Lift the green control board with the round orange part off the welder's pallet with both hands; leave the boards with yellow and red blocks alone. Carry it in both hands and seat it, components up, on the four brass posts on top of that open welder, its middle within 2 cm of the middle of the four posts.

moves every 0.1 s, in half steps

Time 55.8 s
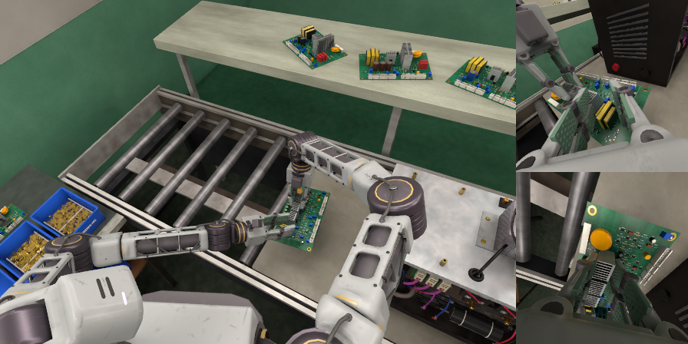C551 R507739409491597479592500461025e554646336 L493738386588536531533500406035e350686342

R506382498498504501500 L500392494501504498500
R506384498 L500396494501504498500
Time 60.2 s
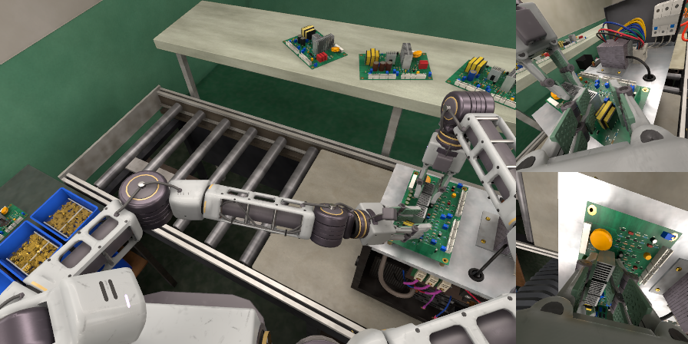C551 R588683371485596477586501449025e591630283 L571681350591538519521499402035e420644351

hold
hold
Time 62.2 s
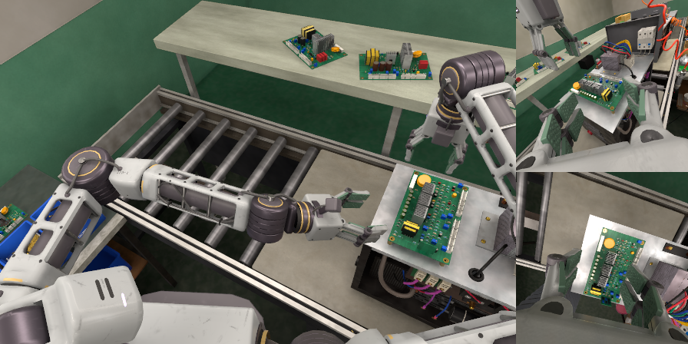C551 R583654375502600506587501450076e592626276 L540659344590539519521498402076e392632361

L499496496
R497496497
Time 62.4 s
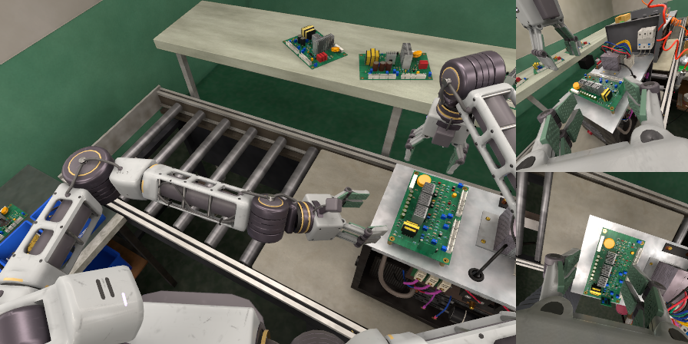C551 R583654375502600506587502450079e592626275 L541659344590539519521498402080e392632361

hold
hold
hold
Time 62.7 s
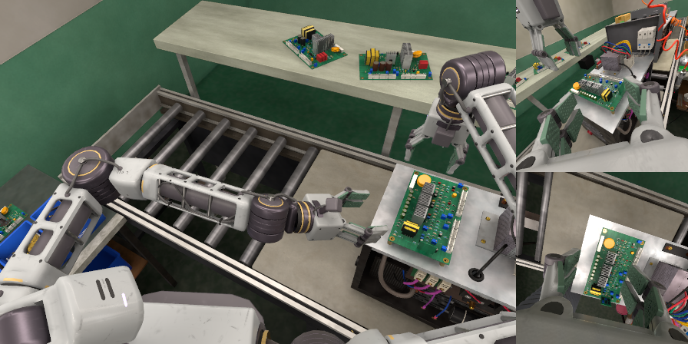C551 R583654375502600506587502450079e592626275 L540659344590539519521498402080e392632361

hold
R495498497 L495498497
hold
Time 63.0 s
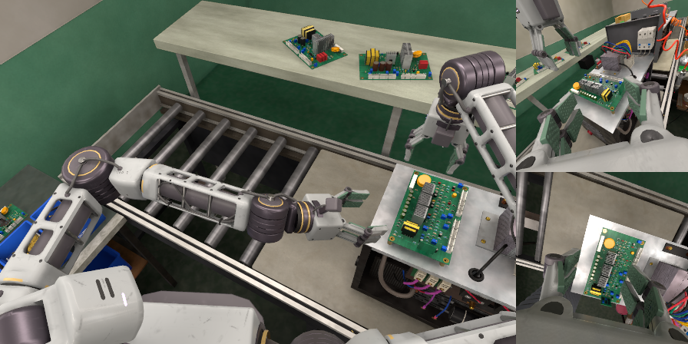C551 R583654375502600506587502450079e592626275 L540659344590539519521498402080e392632361

hold
hold
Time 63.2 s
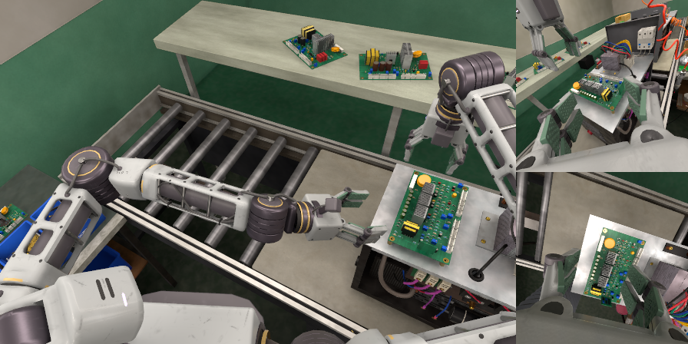C551 R582654375502600506587501450079e592626275 L540659344590539519521498402079e392632361

hold
hold
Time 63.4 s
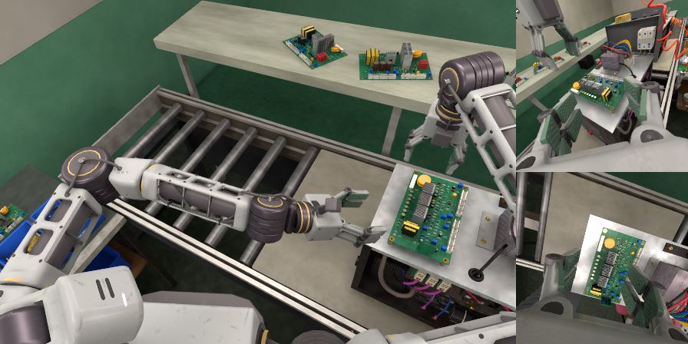C551 R582654375502600506587501450079e592626275 L540659343590539519521498402079e392632361

hold
hold
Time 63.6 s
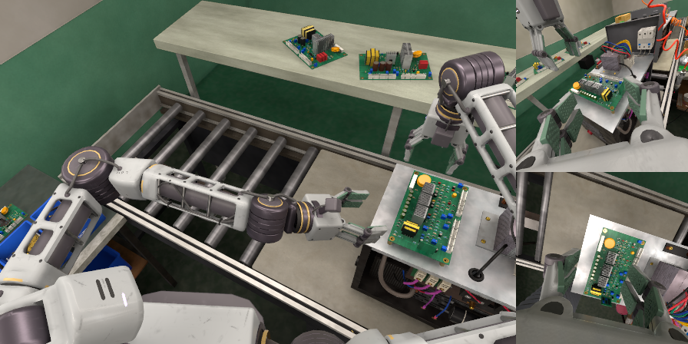C551 R582654375502600506587502450079e592626275 L540659344590539519521498402079e392632361

hold
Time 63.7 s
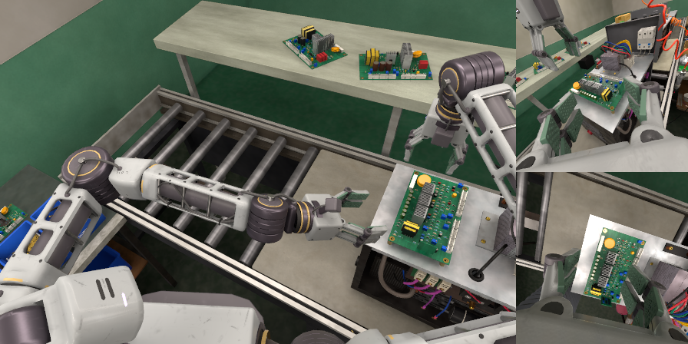C551 R582654375502600506587502450079e592626275 L540659344590539519521498402079e392632361

hold
hold
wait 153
done
